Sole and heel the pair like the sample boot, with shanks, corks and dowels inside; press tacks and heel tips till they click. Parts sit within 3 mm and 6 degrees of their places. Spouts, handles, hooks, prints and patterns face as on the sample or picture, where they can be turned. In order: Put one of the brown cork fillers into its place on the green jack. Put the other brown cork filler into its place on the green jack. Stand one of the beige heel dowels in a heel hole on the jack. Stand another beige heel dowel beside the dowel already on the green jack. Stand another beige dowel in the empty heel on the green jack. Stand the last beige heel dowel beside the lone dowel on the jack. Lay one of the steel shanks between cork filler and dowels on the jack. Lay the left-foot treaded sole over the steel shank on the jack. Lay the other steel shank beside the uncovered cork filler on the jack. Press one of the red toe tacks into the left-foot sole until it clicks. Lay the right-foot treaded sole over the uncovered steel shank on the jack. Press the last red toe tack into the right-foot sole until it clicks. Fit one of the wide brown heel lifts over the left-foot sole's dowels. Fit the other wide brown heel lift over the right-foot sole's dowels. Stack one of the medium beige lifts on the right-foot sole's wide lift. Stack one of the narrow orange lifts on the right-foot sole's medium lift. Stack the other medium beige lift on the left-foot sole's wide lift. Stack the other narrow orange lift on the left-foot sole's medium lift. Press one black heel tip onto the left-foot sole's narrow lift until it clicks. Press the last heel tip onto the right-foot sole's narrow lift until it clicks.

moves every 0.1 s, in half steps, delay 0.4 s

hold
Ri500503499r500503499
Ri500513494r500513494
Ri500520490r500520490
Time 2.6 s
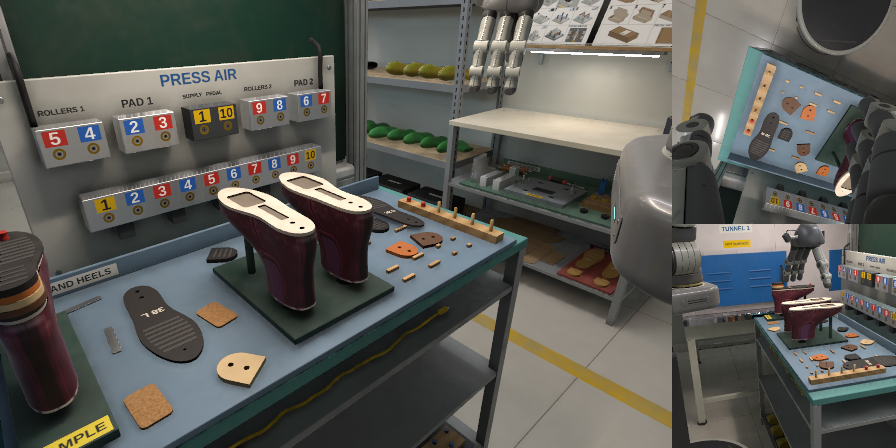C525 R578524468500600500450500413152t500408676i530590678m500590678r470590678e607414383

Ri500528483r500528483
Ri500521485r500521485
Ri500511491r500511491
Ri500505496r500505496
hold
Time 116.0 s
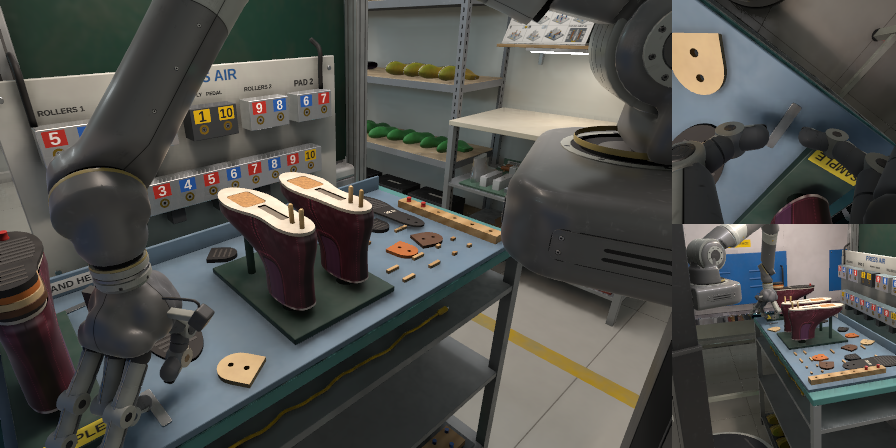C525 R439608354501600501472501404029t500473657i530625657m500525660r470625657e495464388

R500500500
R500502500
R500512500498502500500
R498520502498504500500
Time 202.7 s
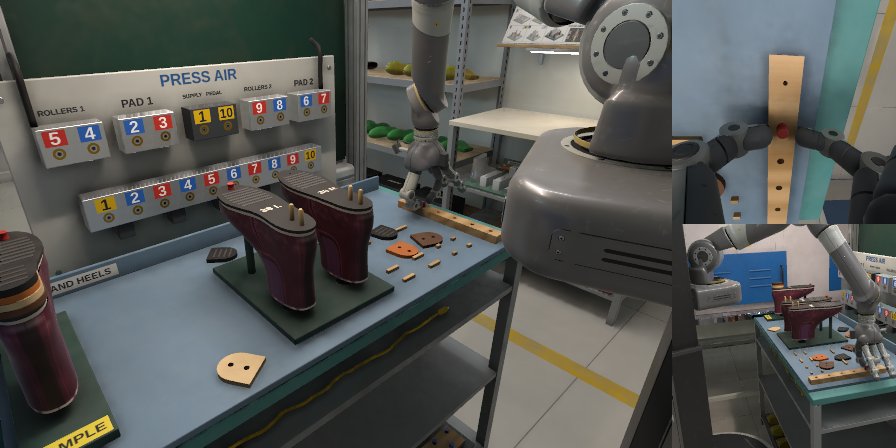C525 R555610515505600505576493565022t500476658i530624657m500522660r470625657e543468446

Rt500505500m500495500
Rt500504500m500495500
Rt500503500m500495500
Rt500503500m500495500
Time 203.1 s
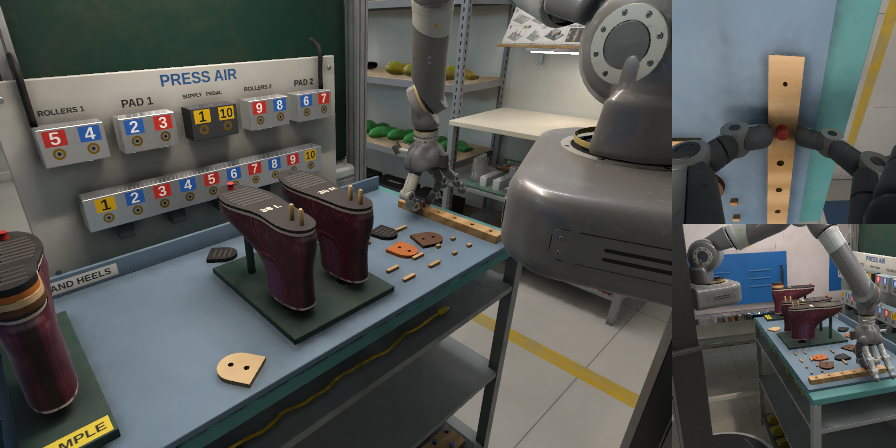C525 R555610515505600505576493565018t500478658i530624657m500519660r470625657e543468446

Rt500502498i500499501m500495497r500499501
Rt500507495i500494505m500488492r500493506
Rt500511492i500493506m500481487
Rt500512492i500492506m500480487r500492506
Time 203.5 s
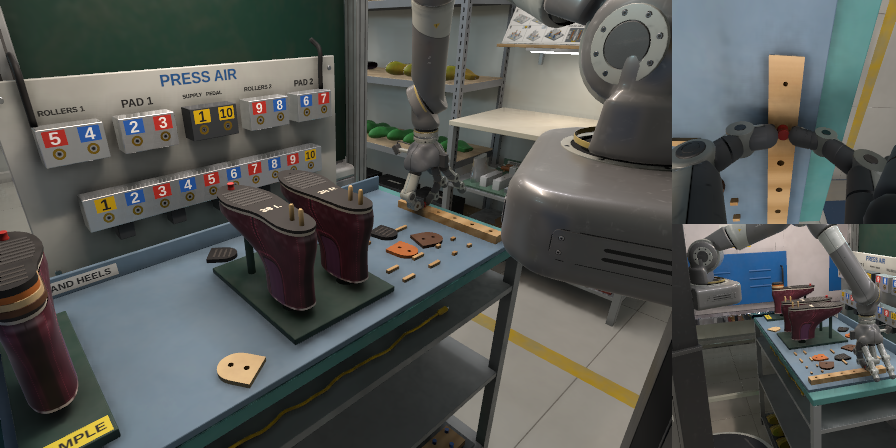C525 R555610515505600505576493565010t500482658i530624657m500515661r470625657e543468446

Rt500512493i500492506m500480488r500492506
Rt500512494i500492506r500492506
Ri500492505r500492505
Ri500492505r500492505
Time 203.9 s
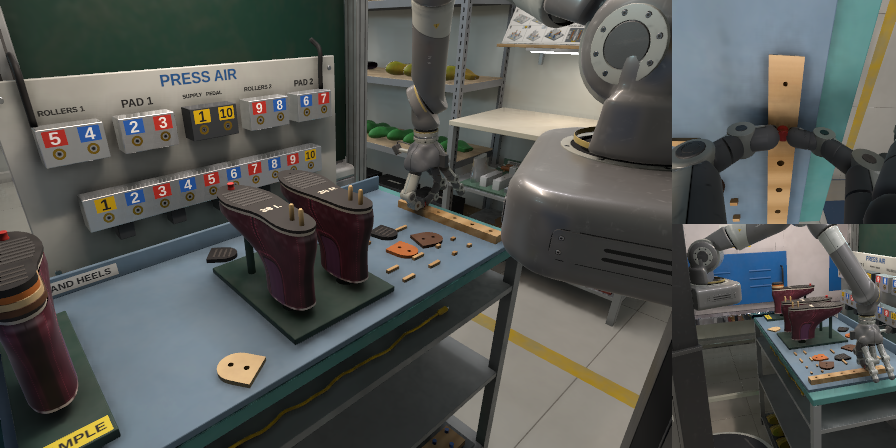C525 R555610515505600505576493565006t500483656i530619662m500513659r470619662e543468446

Ri500492505r500492505
Ri500492505r500492505
R500498500i500492504r500492505
R500494500
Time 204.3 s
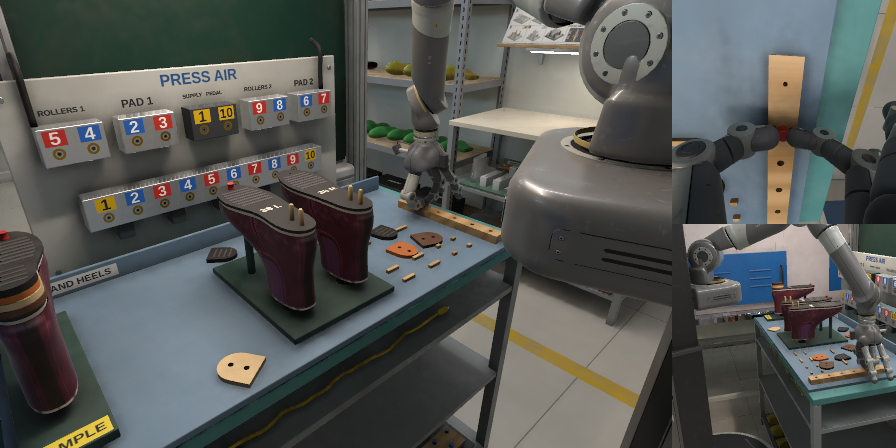C525 R555610515505600505576493565006t500483657i530609669m500513659r470609669e543468446

R500490500i500496502r500497501
R500486500i500496502
R500478500
R496468497r500497501
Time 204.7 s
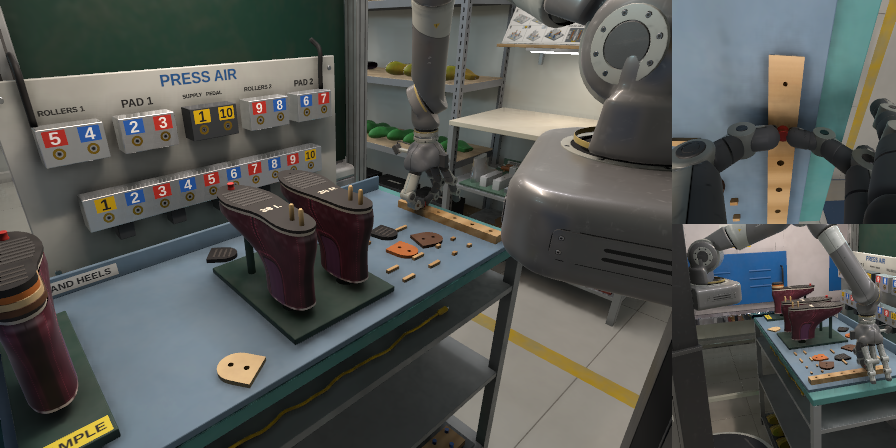C525 R555610515505600505576493565006t500483657i530599674m500513659r470600675e543468446

R484456490
R470448479
R448442467
R433442458
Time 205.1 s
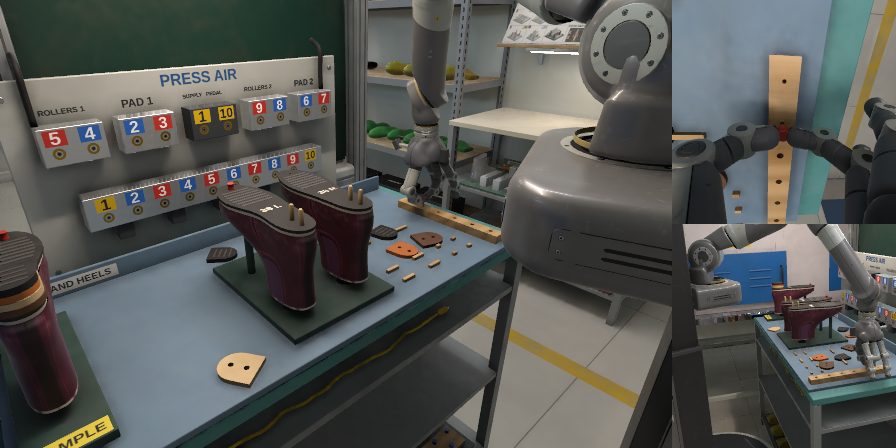C525 R555606515505600505576493565006t500483657i530595676m500513659r470597675e543466445

R422444451
R419450449
R419452449
R417454448
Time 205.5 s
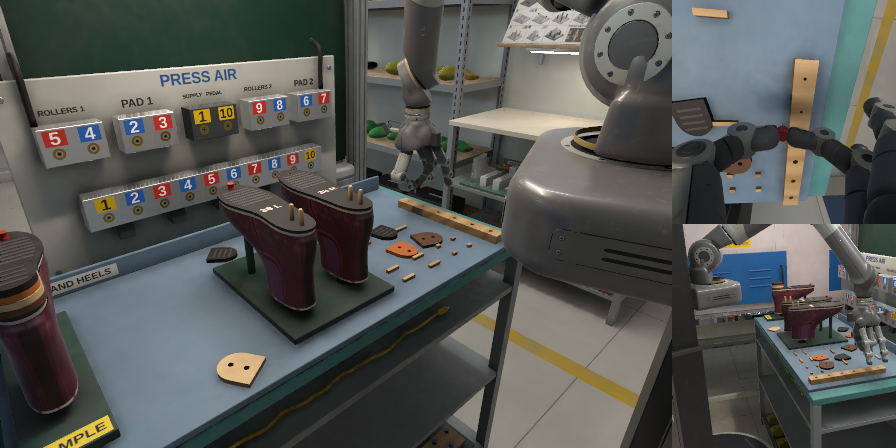C525 R546594510505600505576493565006t500483657i530595677m500513659r470595676e540457438

R417454448
R417456448498500500500
R417456446
R417456448
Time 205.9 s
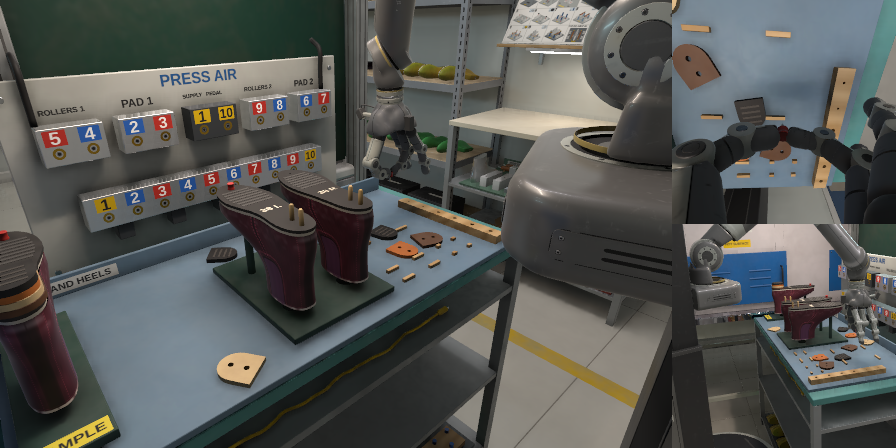C525 R528582498505600505576493565006t500483657i530595677m500513659r470595676e531447424

R417456448
R415458448
R415460448
R415464446
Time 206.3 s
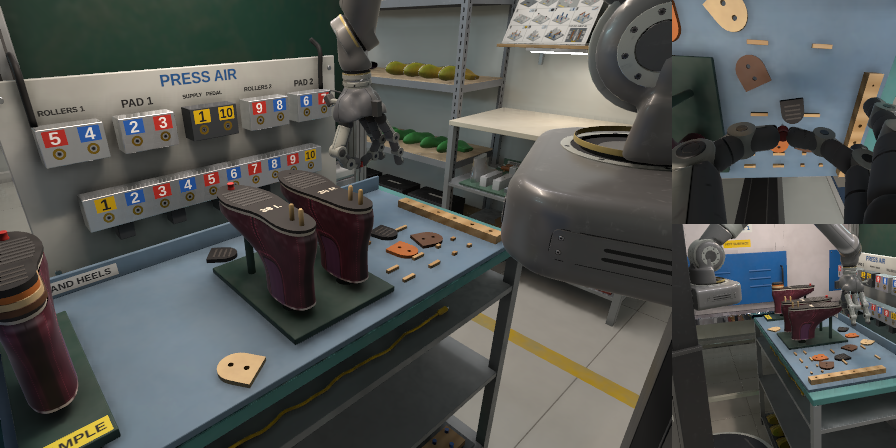C525 R509572486505600505576493565006t500483657i530595677m500513659r470595676e525441411

R419472449
R426482454
R444500464
R462514474
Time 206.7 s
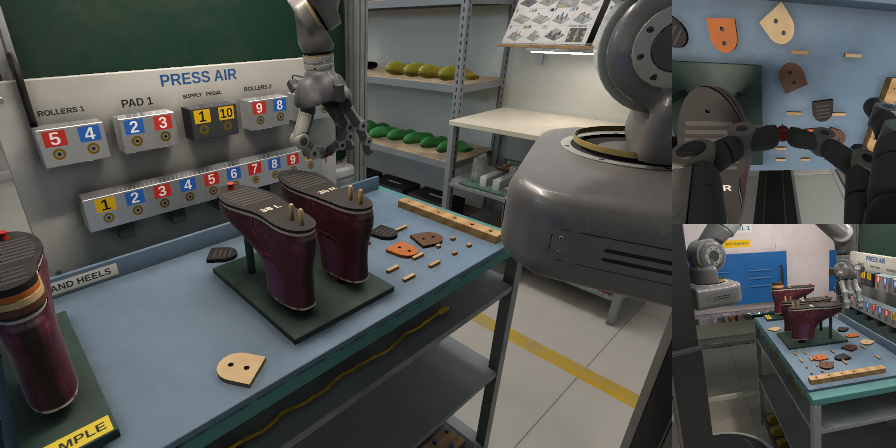C525 R490563474505600505576493565006t500483657i530595677m500513659r470595676e520437399

R480522488
R493520496
R500512500
hold
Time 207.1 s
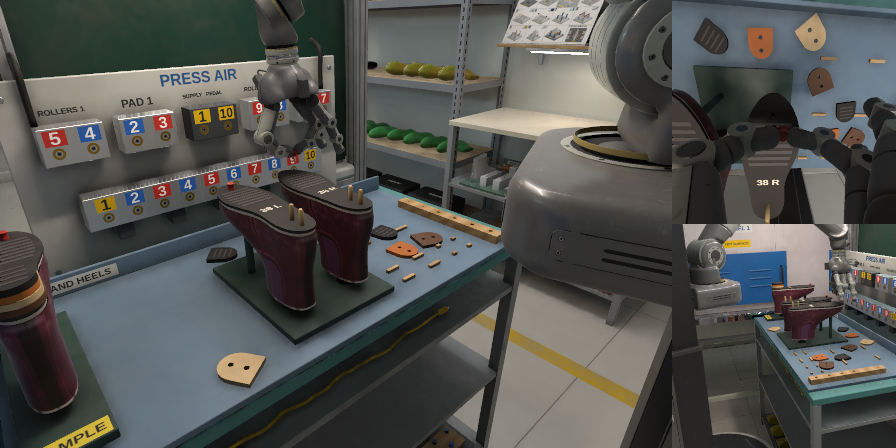C525 R476561465505600505576493565006t500483657i530595677m500513659r470595676e516437391

R500500500
hold
hold
hold
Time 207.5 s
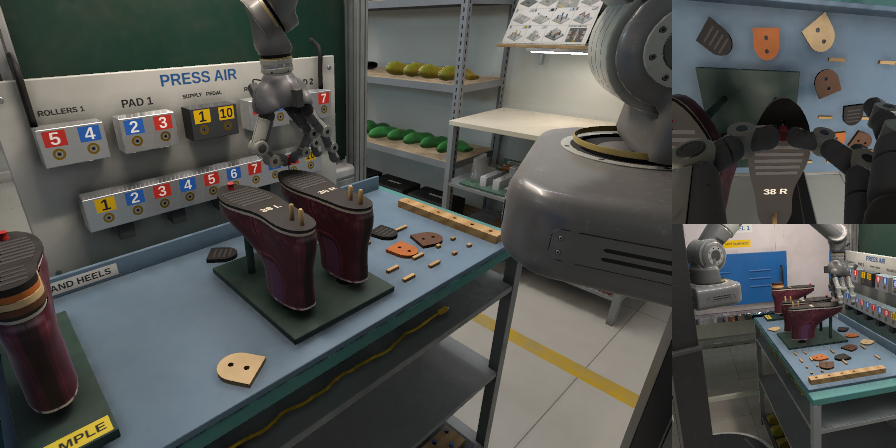C525 R474564464505600504576493565006t500483657i530595677m500513659r470595676e514440391

R502504502
R502508502
R500510502
R500510500
R500508498
R502508498
R502510500
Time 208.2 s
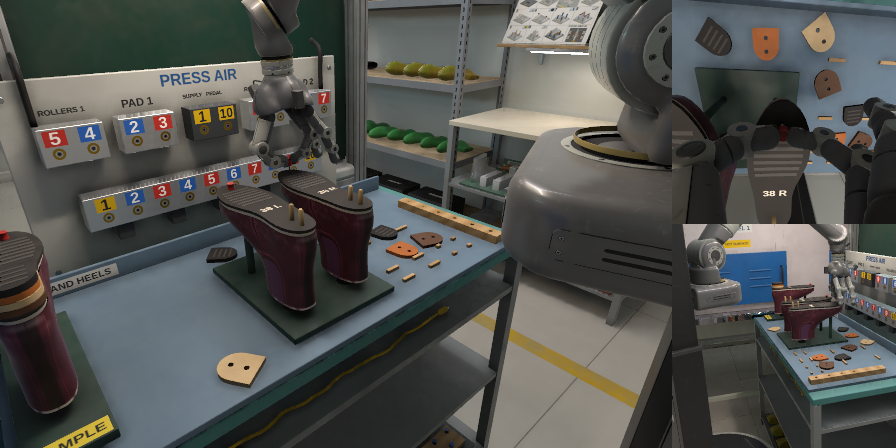C525 R474565464505600504576493565006t500483657i530595677m500513659r470595676e513440392

R502510500
R500510500
R500510500
R500510500
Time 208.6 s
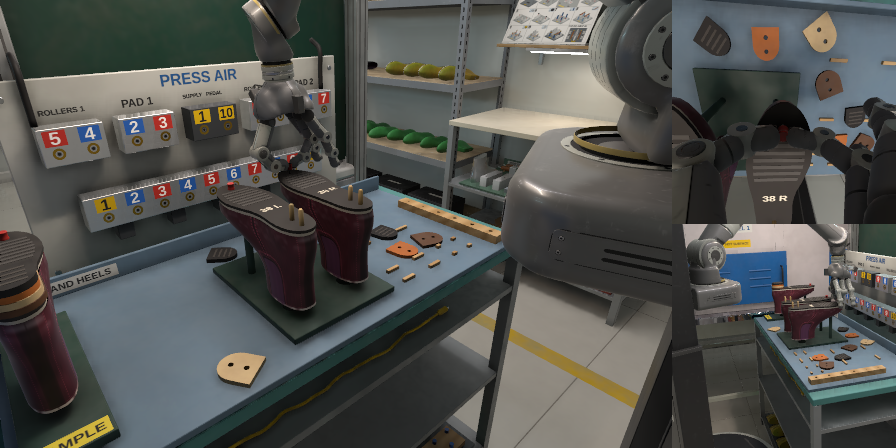C525 R474567464505600504576493565006t500483657i530595677m500513659r470595676e513441392

hold
R500500500
hold
hold
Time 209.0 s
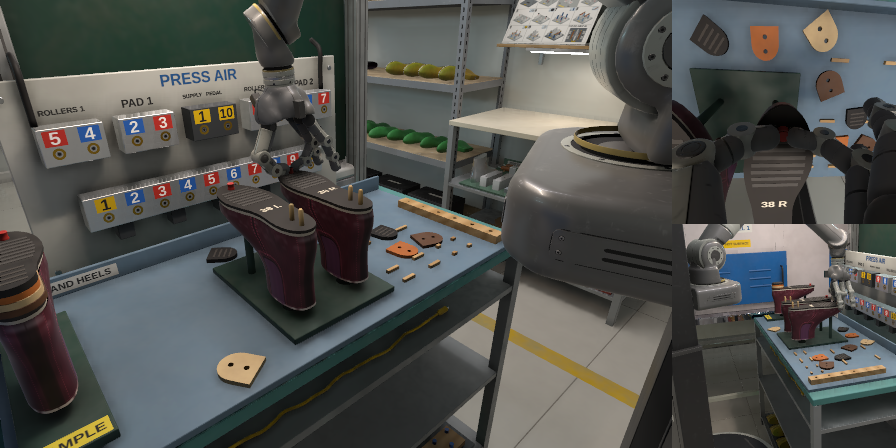C525 R474569464505600504576493565006t500484656i530595677m500513659r470595676e512442393

hold
hold
hold
R500504500t500514492m500476486
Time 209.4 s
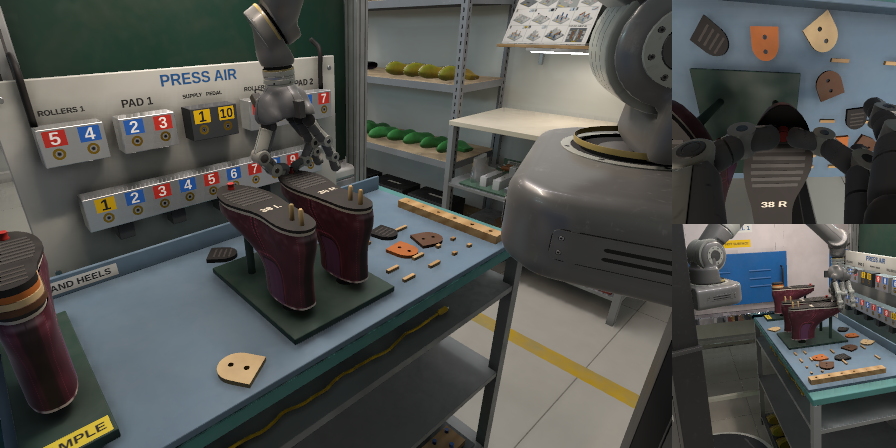C525 R474569464505600504576493565006t500484657i530595677m500513659r470595676e512442393

R500508500t500517489m500472481
R500512500t500518489m500471480
R500514500m500470480
R500518500
R500520500
R500520500
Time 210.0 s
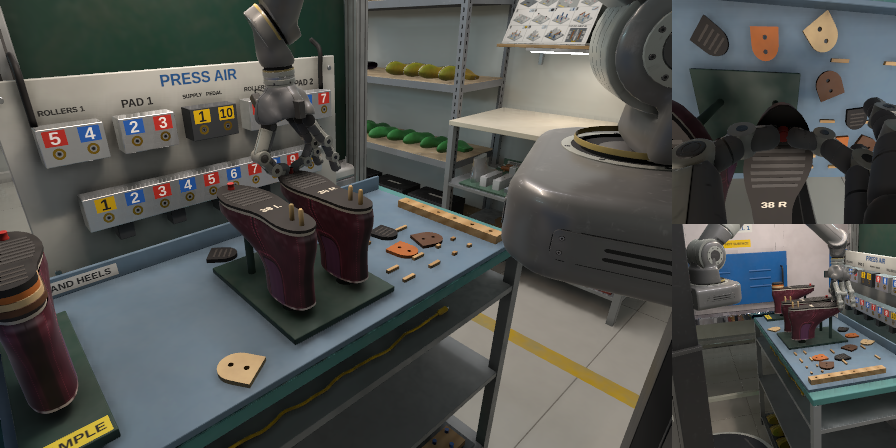C525 R474569464505600504576493565006t500484656i530595677m500513659r470595676e512442393

hold
hold
R500522500
R500526500
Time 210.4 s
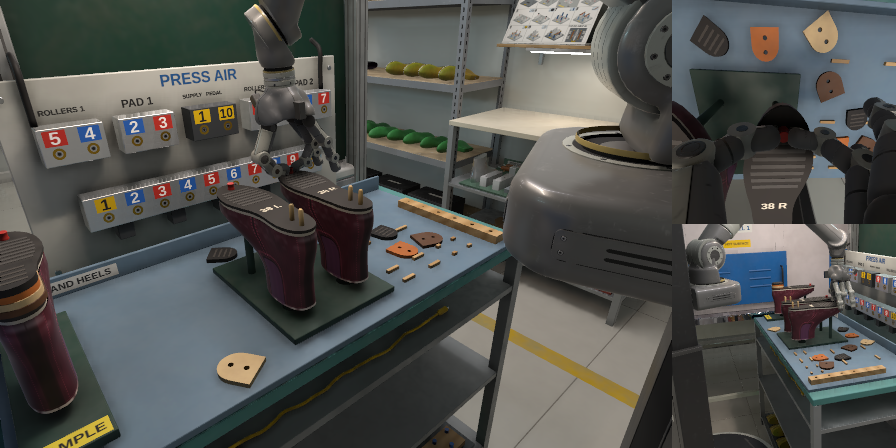C525 R474569464504600505576494565006t500484656i530595677m500513658r470595676e512442393

R500528500
R500528500
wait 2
R500514500t500509496m500483492
R500502500t500500499m500499500
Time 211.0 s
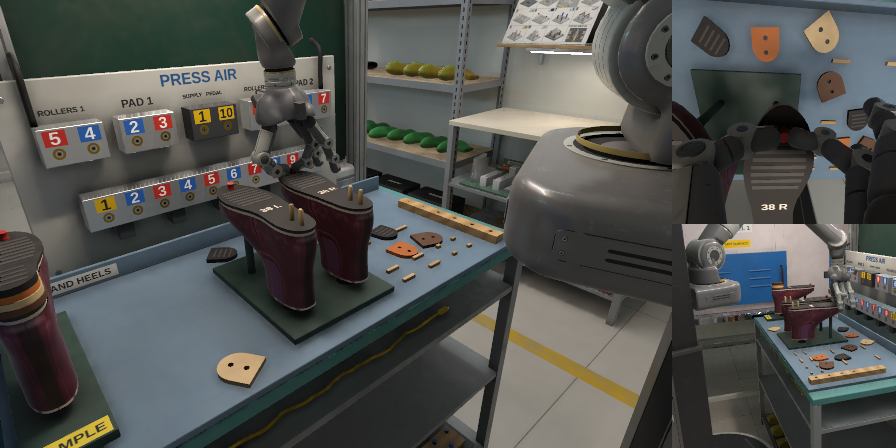C525 R474570464504600504576494565006t500484655i530595677m500513658r470595676e512442393

R500502500t500499500m500501500
R498500500t500497500m500502500
R498488500t500496500m500503500
R500476502500502500500t500494501i500509496m500506500r500509496
R501466515500506500500i500517491m500506500r500519490
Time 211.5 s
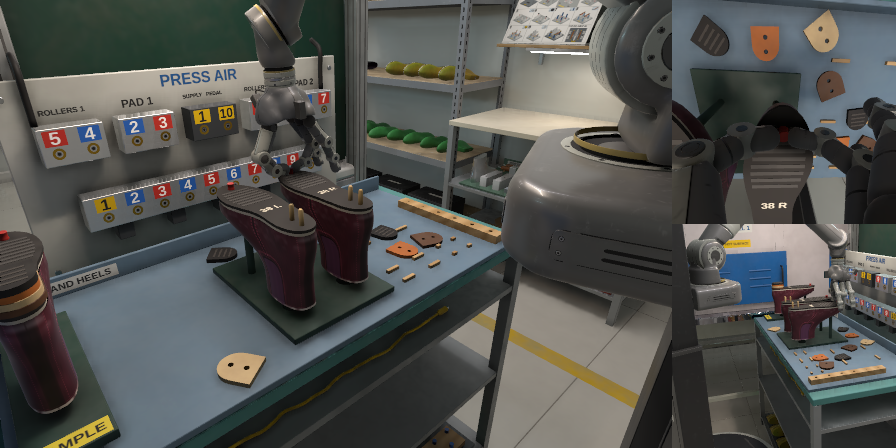C525 R474569464504600504576494565008t500483656i530595677m500514659r470595676e512442393

R504464529500512500500i500518489m500505501r500522486
R507480544500518502500t500489501i500514491m500511501r500518487
R515498556498522502500t500484506i500512491m500516506r500512491
R525520566498524502500t500485506i500511491r500508494
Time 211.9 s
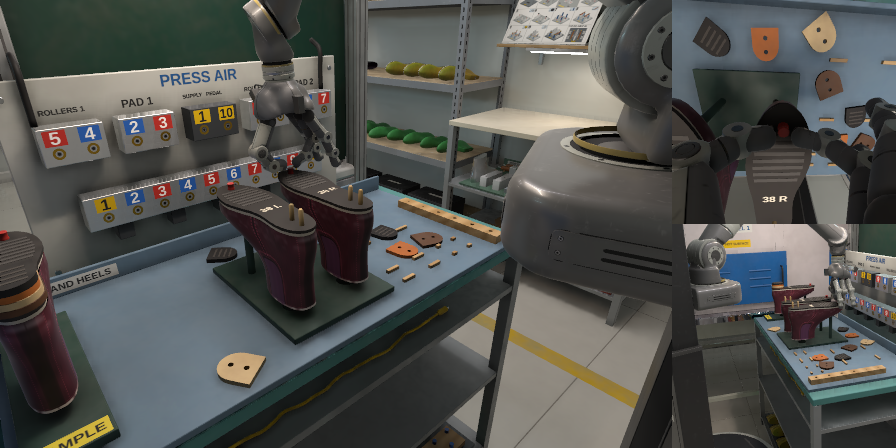C525 R474566464505600504577494564017t500479656i530599675m500519659r470599674e513441392

R534542570500522502500i500506495
R540562561500512502500i500505496m500503501
R543572550500498502500i500505496r500501499
R543582539499486504500i500503497
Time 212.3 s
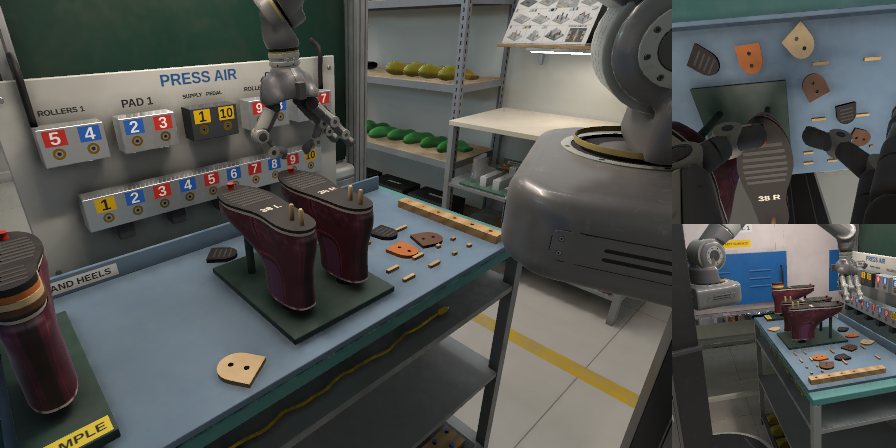C525 R477563475505600503585495552042t500467660i530619662m500532663r470622659e513443397

R542590533499474504500
R538592524500462502500
R532588515502454502500
R523576499501448504500
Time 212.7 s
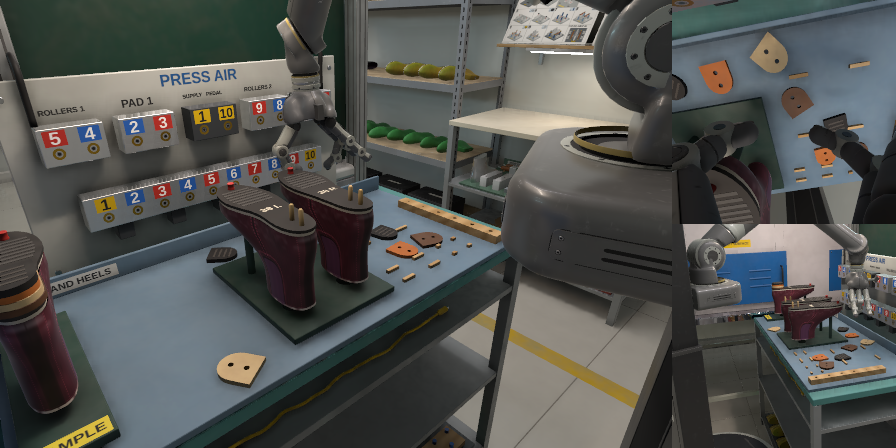C525 R486577488504600501588496548053t500461663i530624658m500537665r470624658e512452409

R516562481500446502500
R508544471500452502500
R503530466500462502500
R499520475500478500500
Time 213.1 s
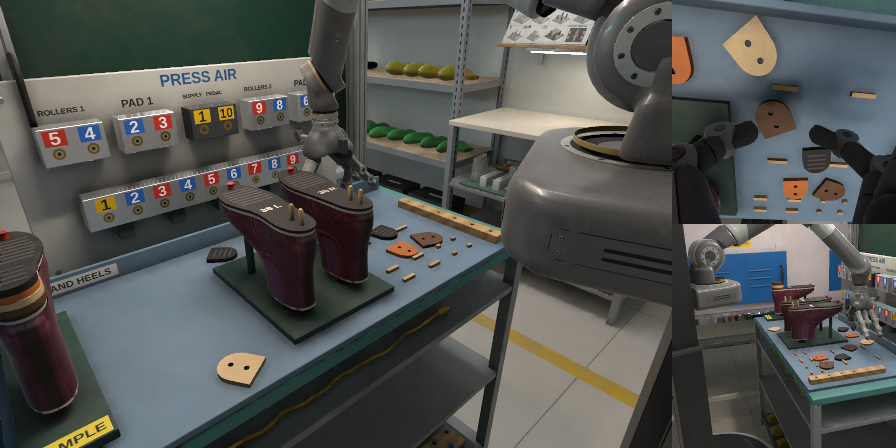C525 R494597493502600501569498572054t500461663i530625657m500537665r470624658e515461421

R499516487500490500500
R499510496
hold
hold
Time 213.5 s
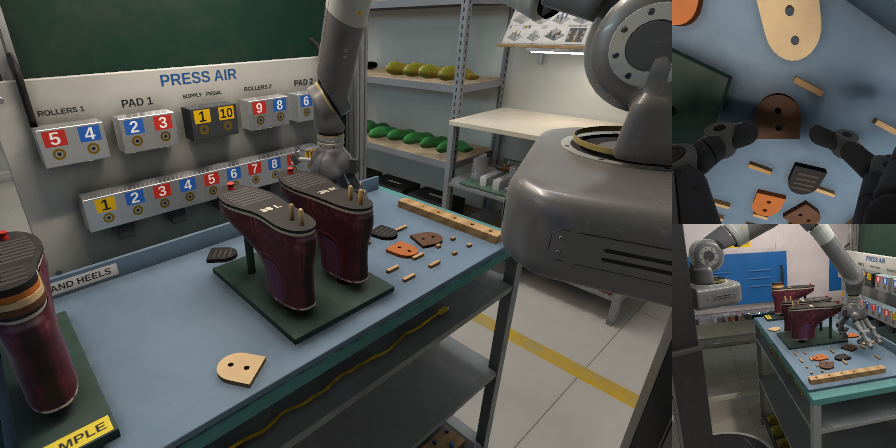C525 R495606487500600501541499591054t500460663i530625657m500537665r470623658e518462426

hold
R500512498
R502522498498500500500
R502524500
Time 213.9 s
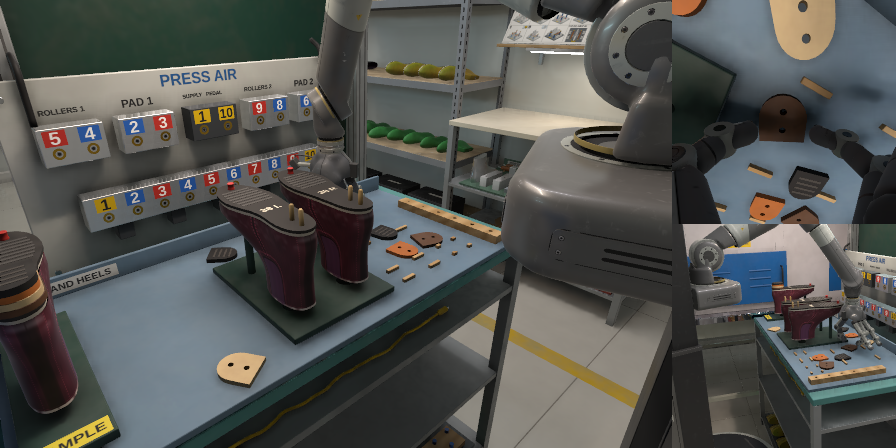C525 R495608486500600501539499592054t500460663i530625657m500537665r470623658e518463426

R500518502
R500512500
R500506498
R500502500
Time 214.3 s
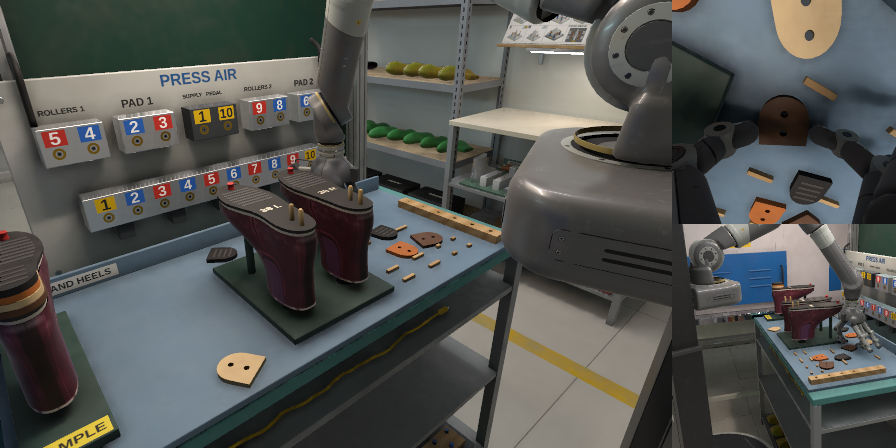C525 R495611485500600500539500592054t500460663i530625657m500537665r470623658e518465427

hold
Rm500496495
hold
Rm500496496
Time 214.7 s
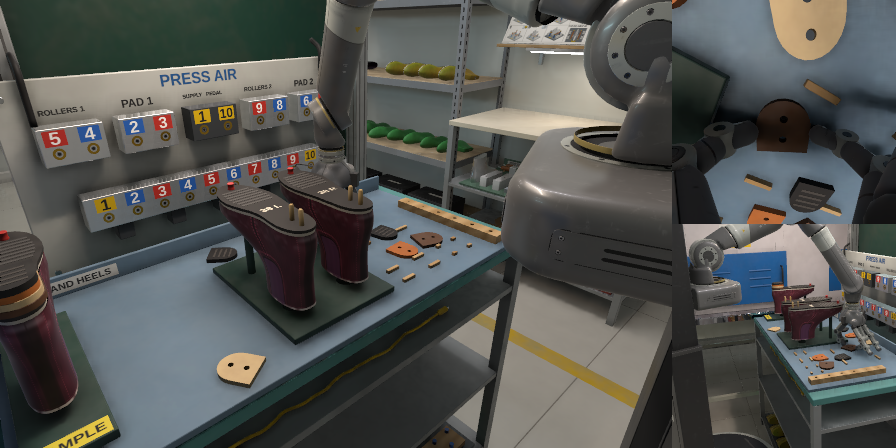C525 R495613486500600500539500592054t500460663i530625657m500537665r470623658e517467428

Rm500501500
Rt500507498i500497503m500492498r500499500
Rt500514496i500493506m500483494r500496503
Rt500518494i500493506m500475490r500493506
Rt500516495i500492506m500476490r500493505
Rt500516493i500492506m500475488r500495504
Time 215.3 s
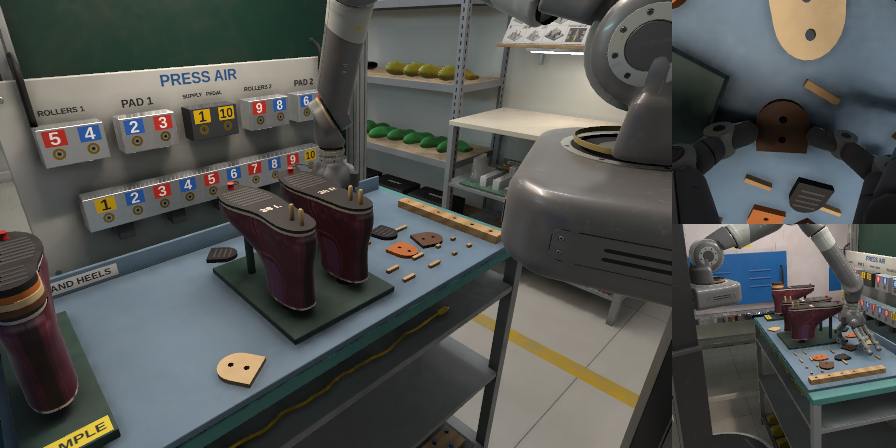C525 R495613486500600500539500592051t500460662i530625657m500534661r470623658e517467428

Ri500492506r500495503
Ri500492505r500494504
Ri500492505
R500500500i500492505r500494504
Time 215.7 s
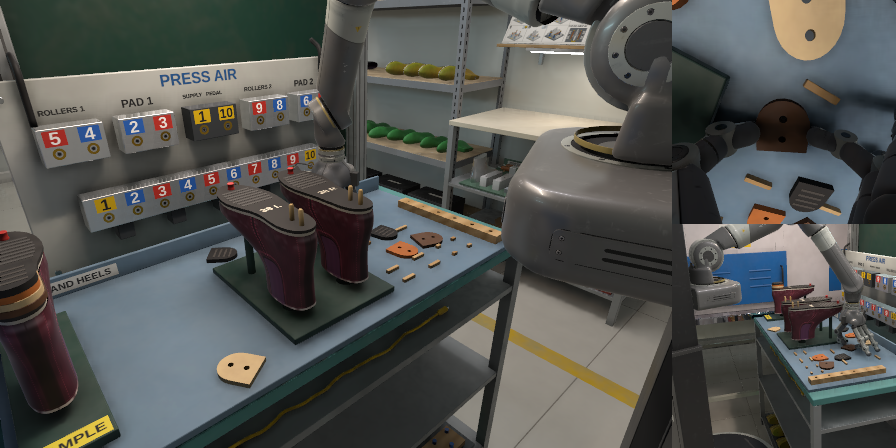C525 R495613486500600500539500592048t500462662i530618663m500534661r470614666e518467428

R500498498i500492505
R500496498
R500494500r500499501
R502486502500498500500
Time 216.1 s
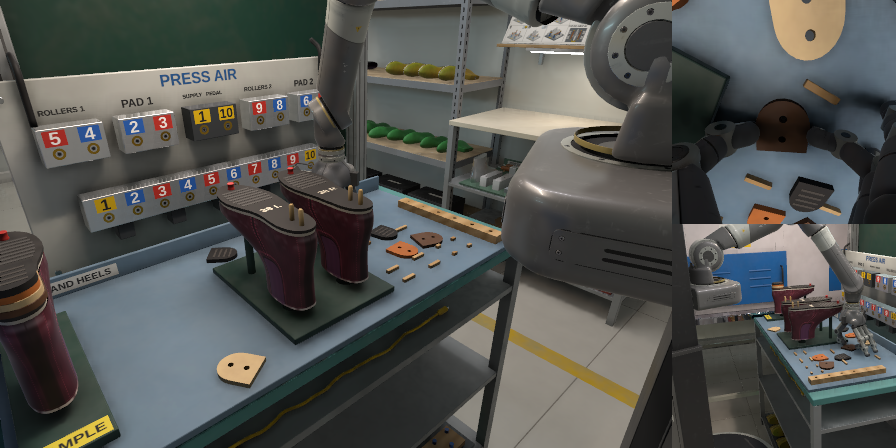C525 R495613486500600499539500592049t500462662i530608670m500534661r470608670e518467428

R505476505500494500500i500498501r500501499
R511468506500486500500r500503498
R517460506500478500500
R520444500498468500500
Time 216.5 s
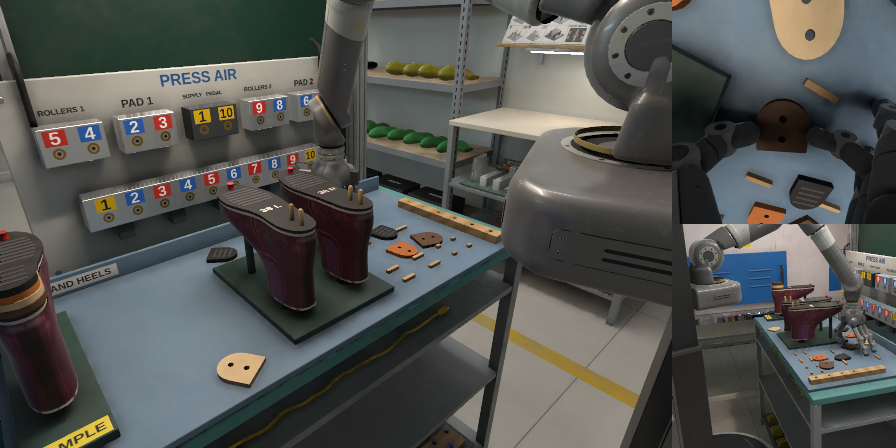C525 R495612486500600500539500592049t500462662i530601674m500534661r470604673e518466428

R522426492498458500500
R519414477500450500500i500499500
R516406464500446500500
R510404453498446500500i500498501
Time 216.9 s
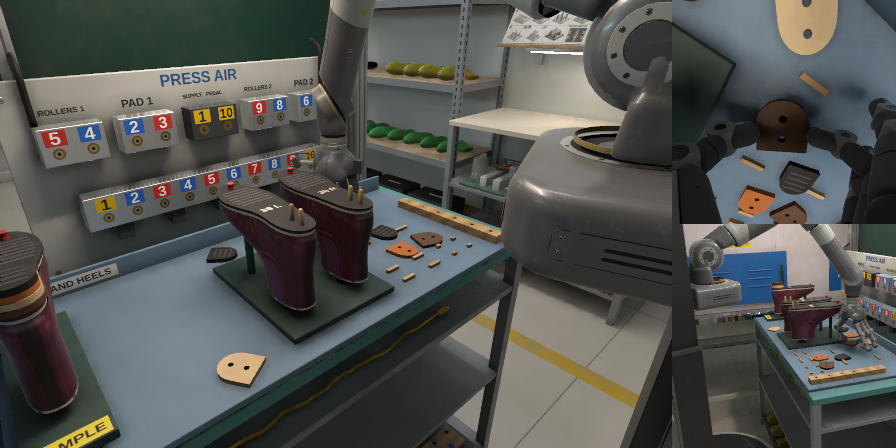C525 R497605487500600500529500596049t500462662i530600675m500534661r470604673e521461427

R505408446498446500500i500497501
R502412441498446498500
R499416436498446498500
R491424427498442498500
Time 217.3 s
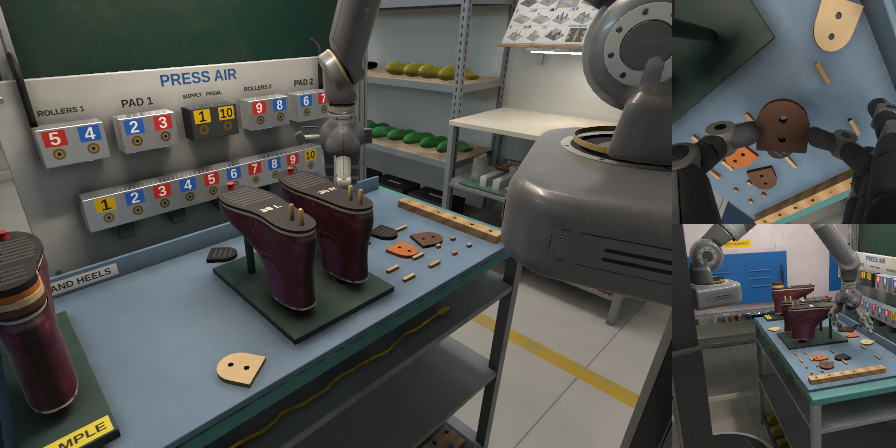C525 R502587482500600501492499600049t500462662i530598675m500534661r470606672e530445421

R484436419498438498500
R477450412498434500500
R472462408498430500500
R470472406498428498500
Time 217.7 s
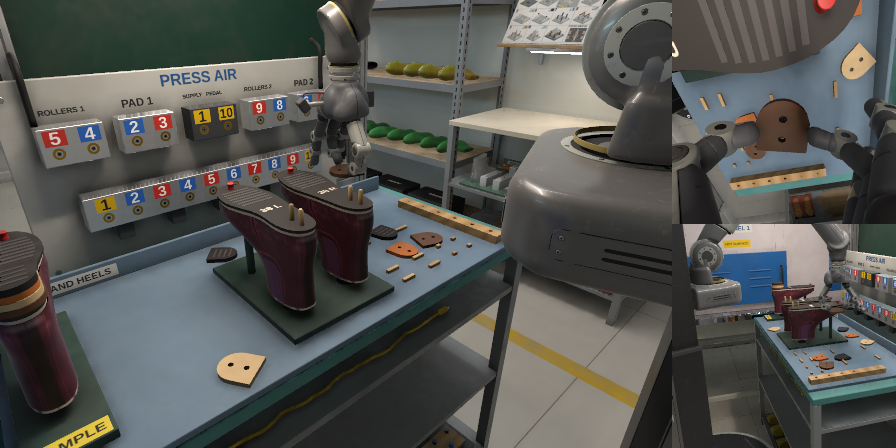C525 R502567469500600501452499588049t500462662i530595676m500534661r470606672e541429409

R469480404496428497500
R467484403496428499500
R468486406498428500500
R468488406500428500500
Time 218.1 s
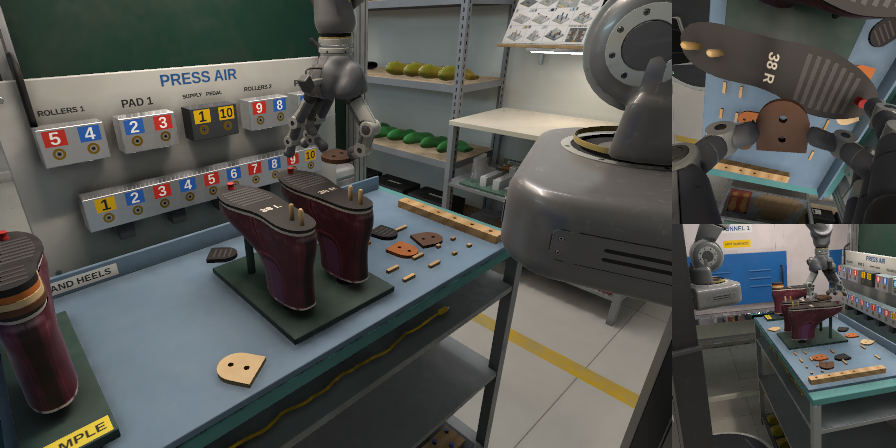C525 R498555450499600501415499552049t500462662i530595676m500534661r470606672e549419396

R468494406498430500500
R469502412498434500500
R473512423498440500500
R480522441498454500500
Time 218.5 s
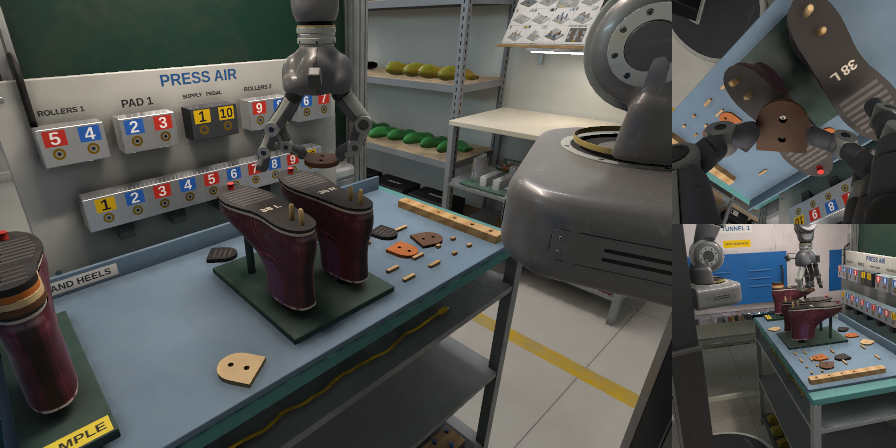C525 R491551429500600500400500498048t500462662i530595676m500534661r470606672e552416388

R486530458500470500500
R492530480500484502500
R497522493498494502500
R500512498
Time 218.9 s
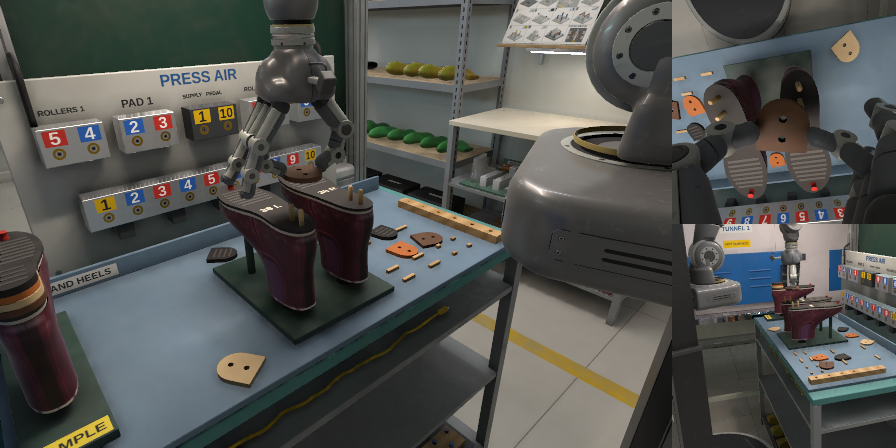C525 R484551409501600500414501448048t500462662i530595676m500534661r470606672e552415384

hold
hold
hold
hold
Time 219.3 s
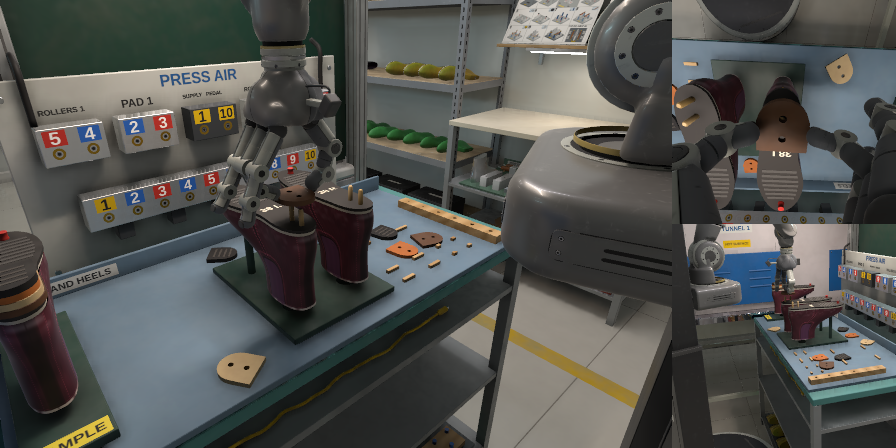C525 R482557403500600500424500436048t500462662i530595676m500534661r470606672e547416385

R500500502503500496500
R500502502505500495500
R500506500
R502510500500500498500
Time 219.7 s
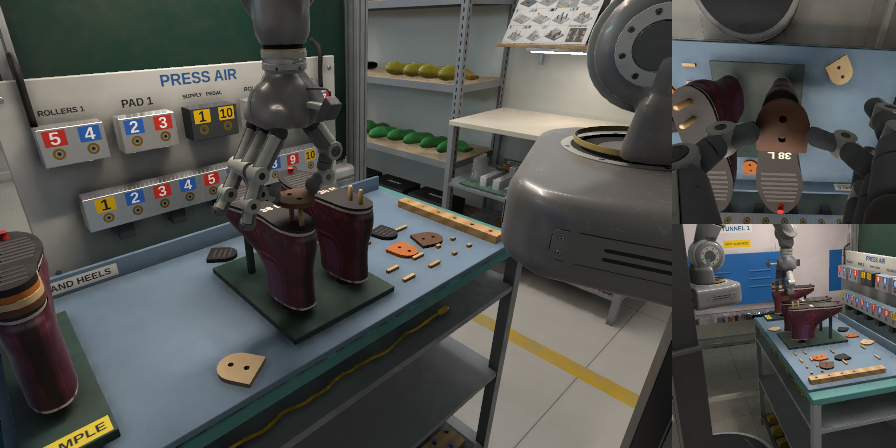C525 R482558403500600499423500436048t500462662i530595676m500534661r470606672e547417386

R502512500
R500512500
R500510500
R500508500
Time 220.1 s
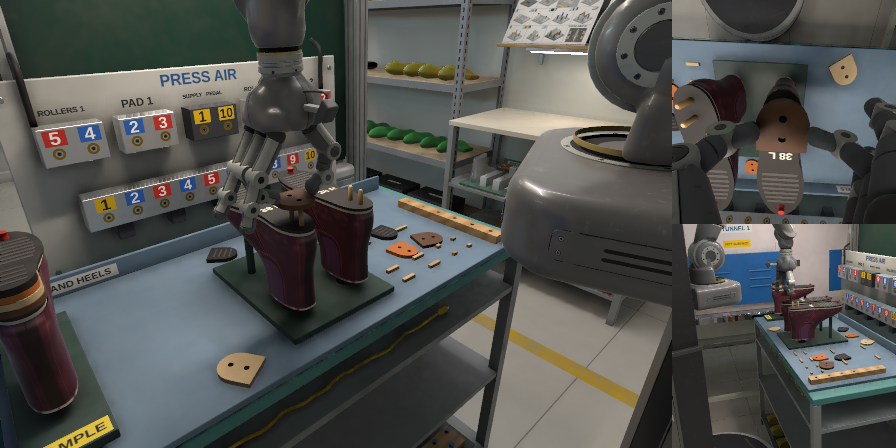C525 R482559403503600502423503436048t500462662i530595676m500534661r470606672e546417385

R500512500
R500514500
R500514500
R502514500
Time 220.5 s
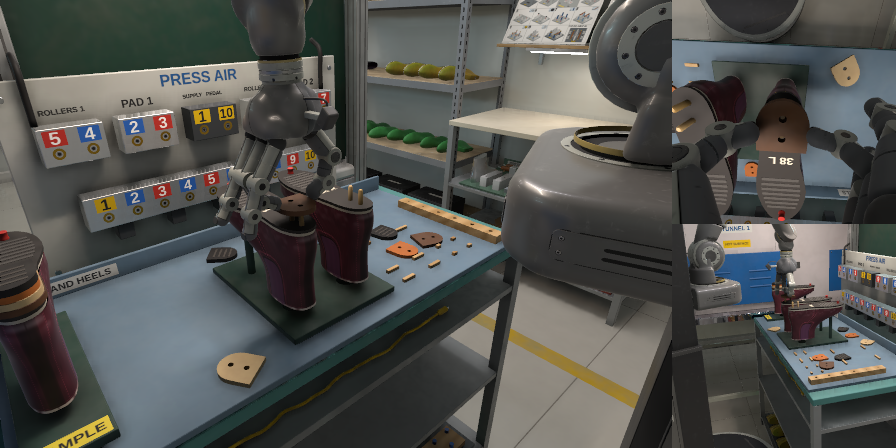C525 R482561404503600502423503436049t500462662i530595676m500534660r470606672e544418386

R502514498
R502516498
R502518498
R502518500
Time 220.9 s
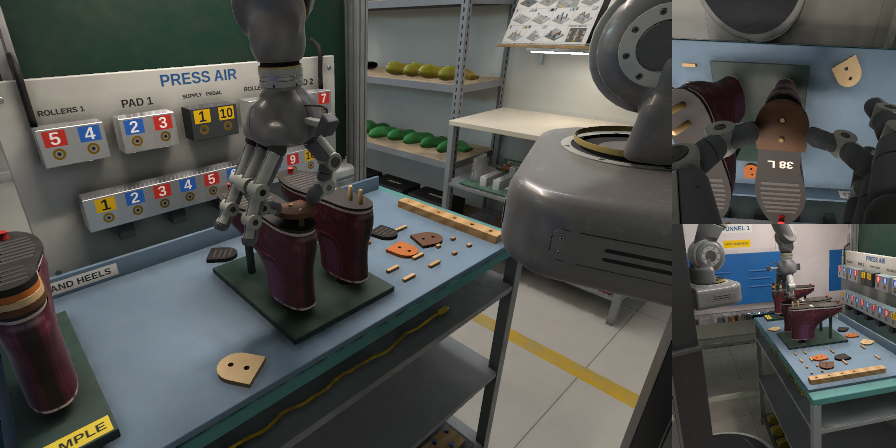C525 R482563404503600502423503436049t500462662i530595676m500533660r470606672e543419387

R502518500500498500500
R502518500
R500498500500500500500
R500496500
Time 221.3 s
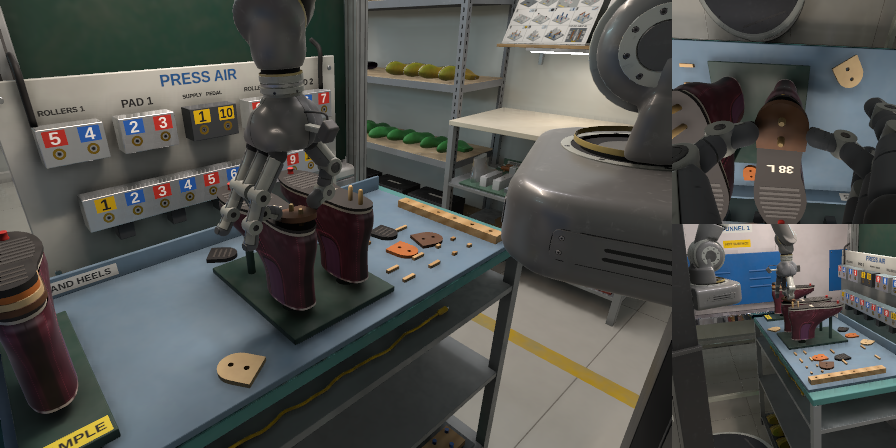C525 R482565404503600502423503436049t500461662i530595676m500533660r470606672e541419388

hold
hold
hold
hold
